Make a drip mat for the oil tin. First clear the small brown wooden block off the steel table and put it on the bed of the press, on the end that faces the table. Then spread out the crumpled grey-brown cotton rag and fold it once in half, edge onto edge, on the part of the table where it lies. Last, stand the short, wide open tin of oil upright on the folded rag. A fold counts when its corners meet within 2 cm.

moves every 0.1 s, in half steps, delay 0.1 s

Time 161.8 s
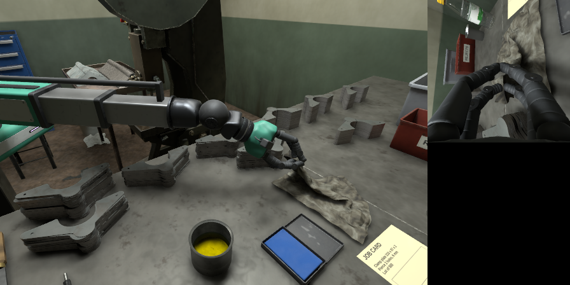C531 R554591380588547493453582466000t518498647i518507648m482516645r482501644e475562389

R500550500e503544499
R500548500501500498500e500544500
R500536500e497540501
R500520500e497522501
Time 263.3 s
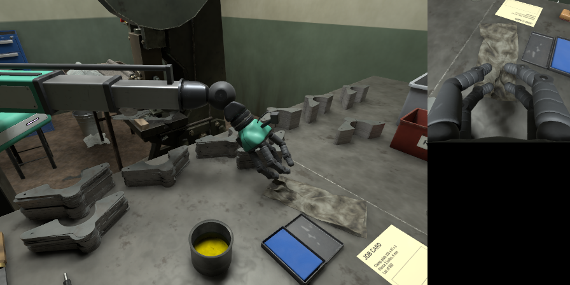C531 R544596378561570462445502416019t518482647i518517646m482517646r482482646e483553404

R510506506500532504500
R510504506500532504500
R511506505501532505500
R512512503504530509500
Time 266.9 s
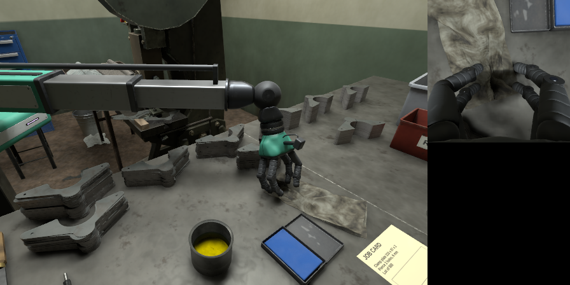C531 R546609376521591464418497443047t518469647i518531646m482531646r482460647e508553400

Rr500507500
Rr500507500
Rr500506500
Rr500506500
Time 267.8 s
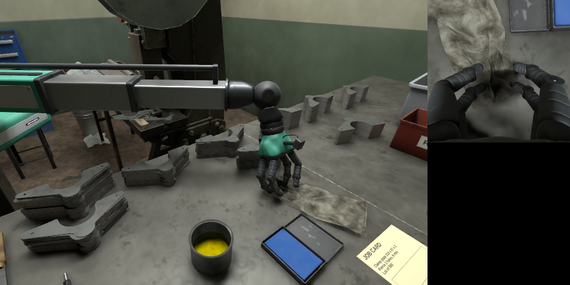C531 R546609376520591464418496443047t518469647i518531646m482531646r482470646e508553400

R500492504495496490500
R503490511495492490500r500499500
R507494516497492493500r500499500
R508498514499494497500r500498499
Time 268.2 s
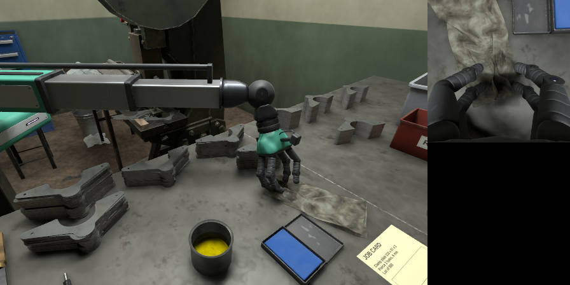C531 R547607378528588462420499440047t518469647i518531646m482531646r482470647e505553403

R504498509499496497500
R501500505500496500500r500499500
hold
R501500498500500500500
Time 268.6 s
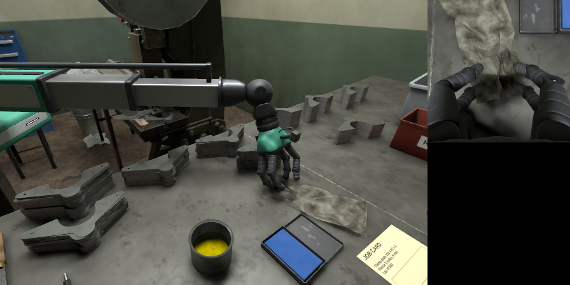C531 R547607379529588463422500438047t518469647i518531646m482531646r482468647e504553404

hold
R500500500
Rt500505500i500496500m500496500r500505500
Ri500495500m500495500
Rt500506500m500495500r500505500
Rt500506500i500495500m500495500r500505500
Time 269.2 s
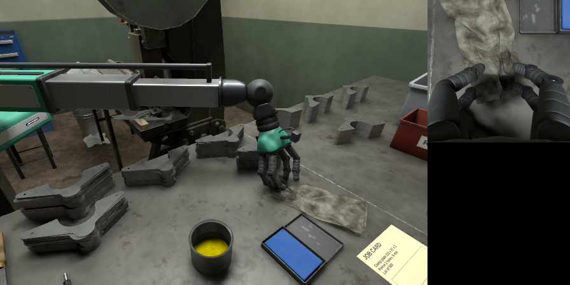C531 R547607379529588463422500438039t518473647i518528646m482528646r482472647e504553404

Rt500506500i500496500m500495500r500505500
Rt500506500i500496500m500495500r500505500
Rt500506500i500496500m500495500r500505500
Rt500506500i500496500m500495500r500505500
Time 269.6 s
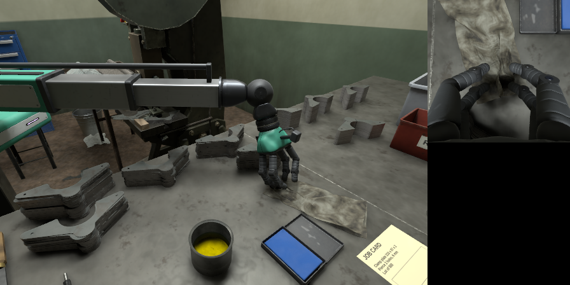C531 R547607379529588463422500438027t518480647i518523646m482522646r482478647e504553404

Rt500506500i500496500m500495500r500505500
Rt500506500i500496500m500495500r500505500
Rt500505500i500496500m500495500r500505500
Rt500506500i500496500m500495500r500505500
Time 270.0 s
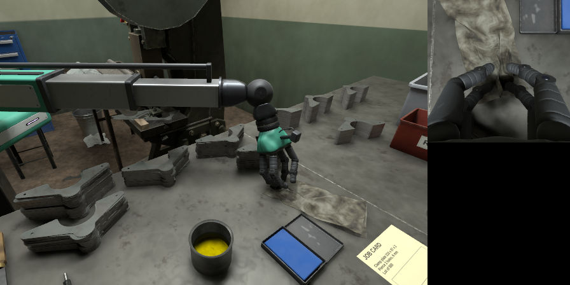C531 R547607379529588463422500438014t518488647i518519646m482516646r482484647e504553404

Rt500506500i500496500m500495500r500506500
Rt500506500i500496500m500495500r500506500
Rt500506500i500496500m500495500r500506500
Rt500506500i500496500m500495500r500506500
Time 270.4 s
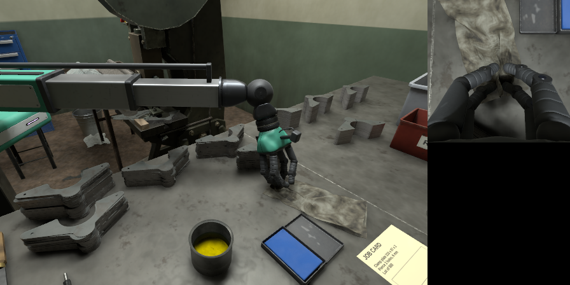C531 R547607379529588463422500438003t518495647i518514646m482511647r482490647e504553404

Ri500496500m500495500r500506500
Ri500495500m500494499r500507499
Ri500494500m500493499r500508499
Ri500494499m500495499r500505498
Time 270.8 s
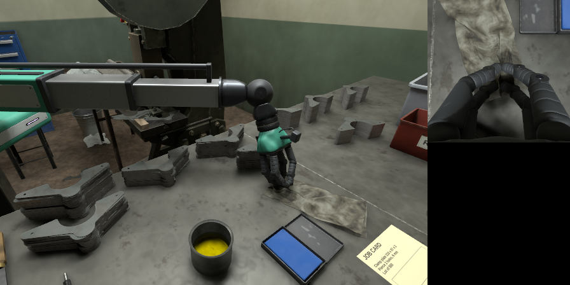C531 R547607379529588463422500438000t518498648i518512647m482509648r482493648e504553404

Ri500493499m500497498r500504498
Ri500492499
Ri500492499
Ri500491498
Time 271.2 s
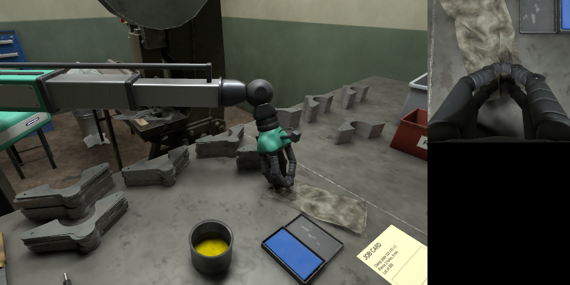C531 R547607379529588463422500438000t518497649i518509649m482510648r482493648e504553404

Rt500507497i500491496m500492497r500509496
Rt500515492i500480489m500480491r500520490
Rt500523486i500468480m500469482r500532481
Rt500528481i500461473m500462475r500539473
Rm500462474
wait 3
R501496503497500498500
R502490504493500493500
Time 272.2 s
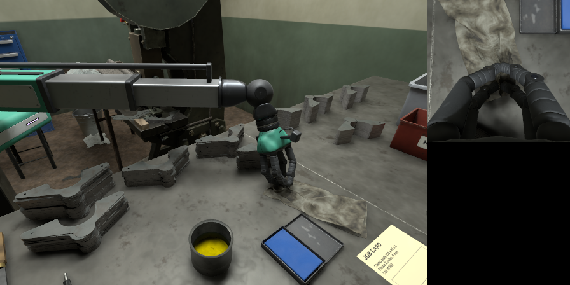C531 R547607380530588462422500438000t518499647i518508648m482509647r482494648e504553405

R507482504487500490500
R507478504484500488500
R506476506484500488500
R505474503483500485500
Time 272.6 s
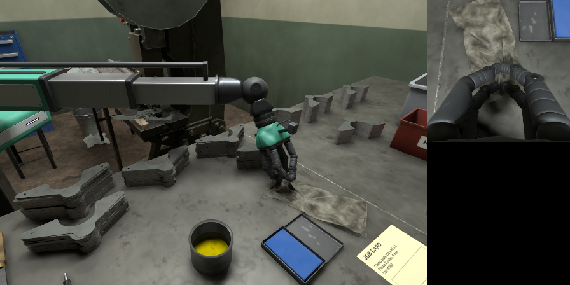C531 R549602380537580453422500438000t518499647i518508648m482509647r482494648e501553410

R504472500483500485500
R500472500484500488500
R498478499487500490500
R498486499493500493500
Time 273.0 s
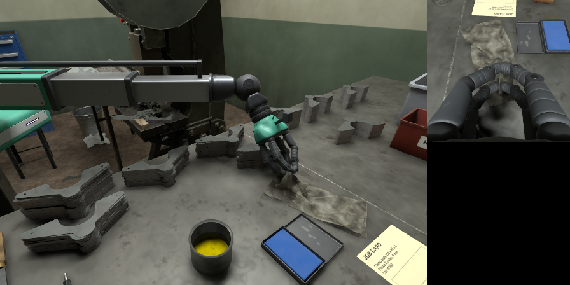C531 R549596380544570444422500438000t518499647i518508648m482509647r482494648e497553415

R501492498
hold
hold
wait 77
R498502499497500505500
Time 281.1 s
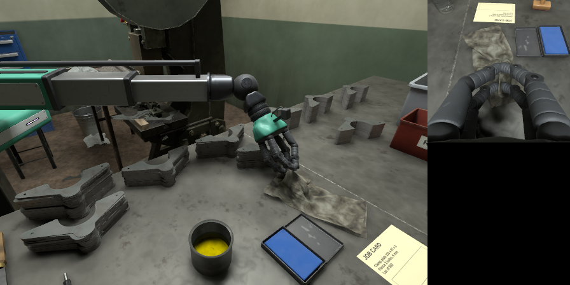C531 R550595380545569443422500438000t518499647i518508648m482509647r482494648e497553415

R497502498493498512500
R495504497491496518500
R493506496490496520500
R493506496491496523500
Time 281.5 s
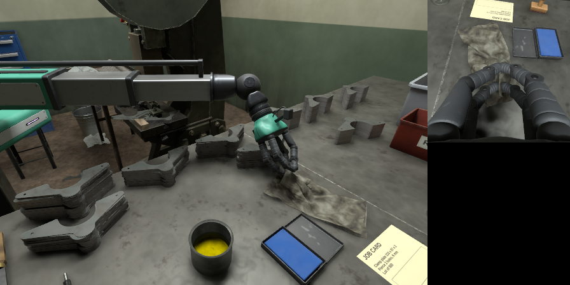C531 R548596379538570440424487436000t518499647i518508648m482509647r482494648e500553416

R493506496493496524500
R491508495494498525500
R490510494496498526500
R488512493499498525500
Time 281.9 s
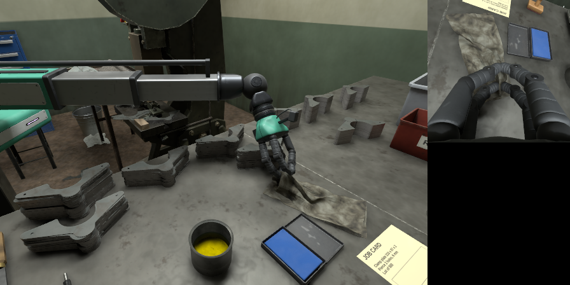C531 R546598378526573437429470436000t518499647i518508648m482509647r482494648e505553417

R488510493499498525500
R490508494499500521500r500538473
R493506496502500513500
R497504498501500505500
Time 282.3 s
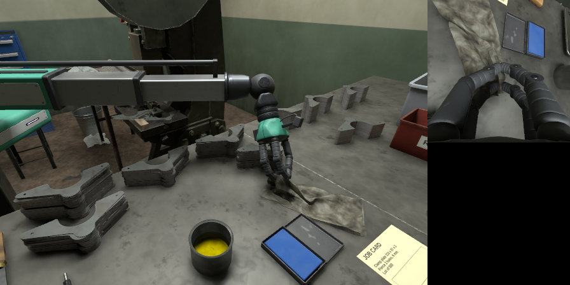C531 R543600376515577438435460435000t518499647i518508648m482509647r482494648e509553415

hold
hold
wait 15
R501502498501504505500
R503506499503508511500
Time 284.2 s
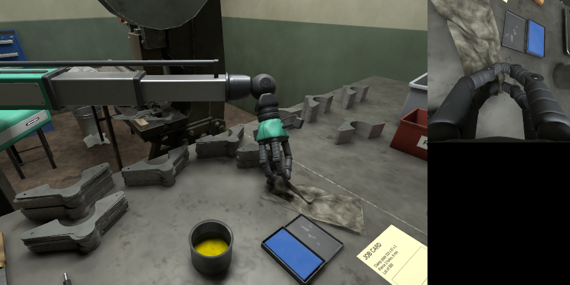C531 R543600376513577438435459436000t518499647i518508648m482509647r482494648e510553415

R504508498503512514500
R504506498504514516500
R505504496505516519500
R505502496504516521500
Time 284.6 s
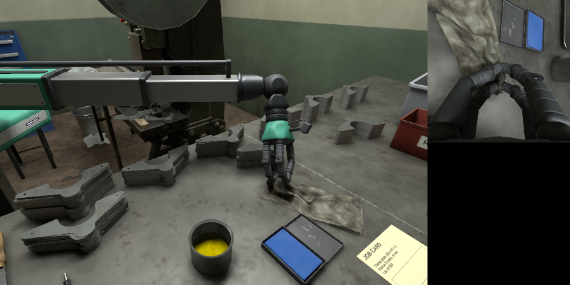C531 R544602376497580440434453441000t518499647i518508648m482510647r482494647e521553413

R505500496502516520500
R504498498500518519500
R504494498500518519500
R505492496500516519500
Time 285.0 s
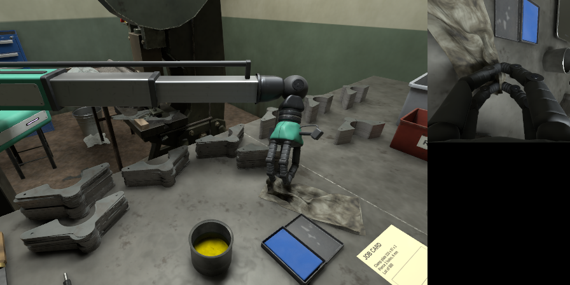C531 R544601375477578442435444449000t518499647i518508648m482510647r482494647e533553411

R504492498501512514500
R501494498501508510500
hold
R501498498
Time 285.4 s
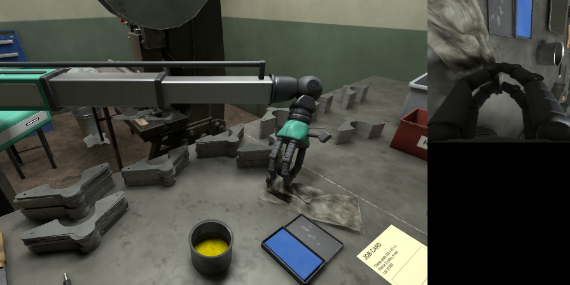C531 R544600375467576444436439453000t518499647i518508648m482510647r482494647e539553410

hold
R500500500500500500500
hold
R500508500e502508501
R500520500e502520501
R500524500e502524501
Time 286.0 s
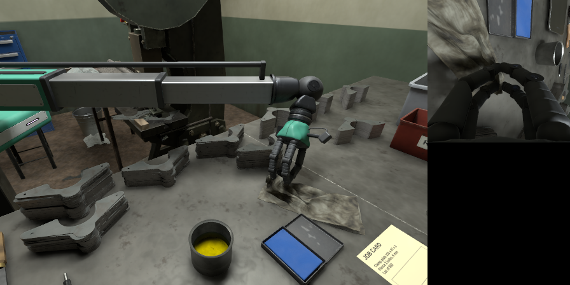C531 R544601375467576444436439453000t518499647i518508648m482510647r482494647e539555410

R500514500e502516501
hold
hold
hold
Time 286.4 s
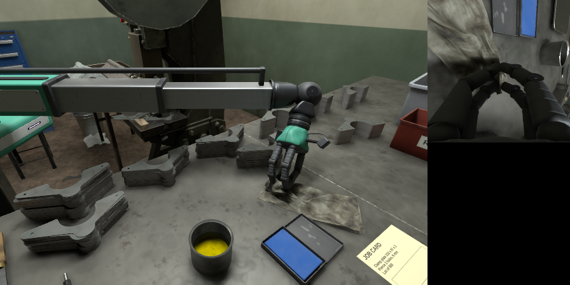C531 R544604375467576444436439453000t518499647i518508648m482510647r482494647e539557410

hold
R500506500e502506501
R500514500e502516501
R500520500e502520501
R500514500e502516501
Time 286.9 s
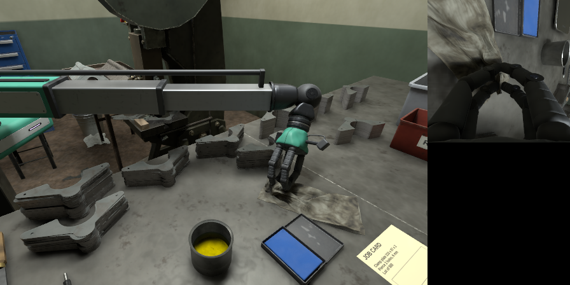C531 R544606375467576444436439453000t518499647i518508648m482510647r482494647e539559410

hold
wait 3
Rt500522485i500466477m500466478r500533477
Rt500507493i500483489m500482490r500516490
Rt500491499i500502498m500500498r500496498
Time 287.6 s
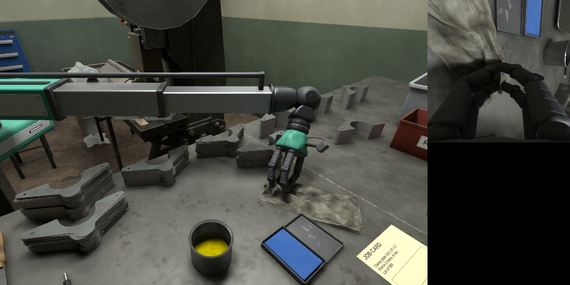C531 R544607375467576444436439453000t518498647i518507648m482510647r482494647e539560410

Rt500487500i500509499m500506499r500490499
Ri500509501m500508500r500489500
hold
Rm500503500r500497500
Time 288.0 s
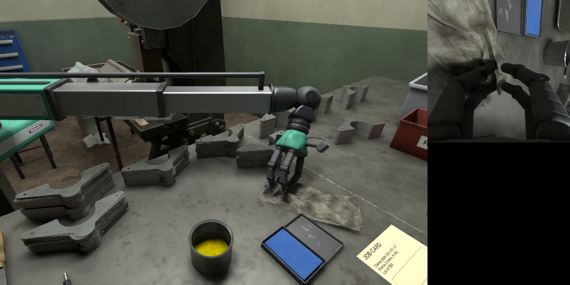C531 R544607375467576444436439453013t518485647i518514646m482515646r482485646e539560410

hold
Rr500501500
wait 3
R500490500e503490499
R500472500e503472499
R500456500e502460501
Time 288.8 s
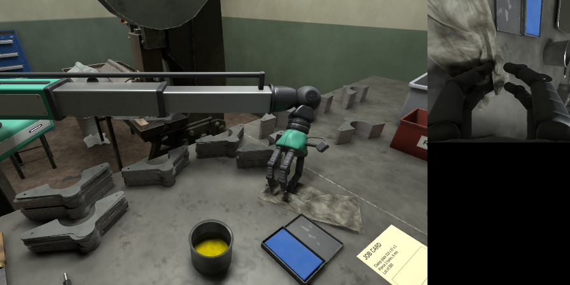C531 R544605375467576444436439453015t518484647i518515647m482516646r482484646e539557410

R500450500e503456502
R500450500e503456502
R500456500e500458500
R500468500e499466497
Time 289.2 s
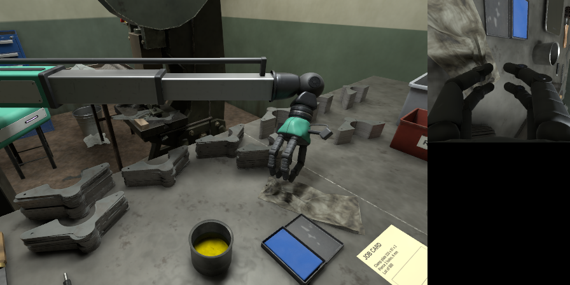C531 R544595375467576444437438454015t518484647i518515647m482516646r482484646e539547410

hold
hold
hold
hold
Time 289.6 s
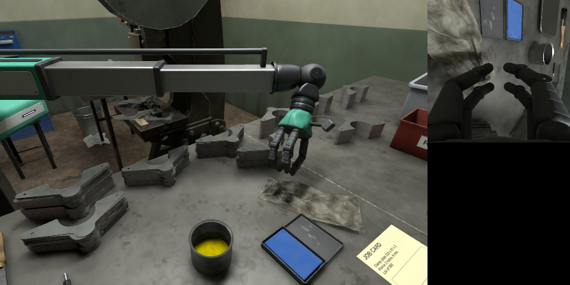C531 R544592375467576444436439453015t518484647i518515647m482516646r482484646e539545410

hold
R493508496502494492500
R487518490508488484500
R479524485511484474500
